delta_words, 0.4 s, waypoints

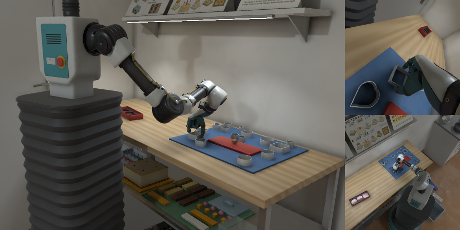R 119 468 1484, 0 100 0, -77 0 64, 34, tips 15 12 124, 15 80 125, 6 44 72, -10 40 64, -21 39 58. Base. Camera 500, 0 25 97, 100 -1 0

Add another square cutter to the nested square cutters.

R right 2 up 31 away 2 tipaway 0 close 15t500506500i501495500m500500496r500500497l500501497
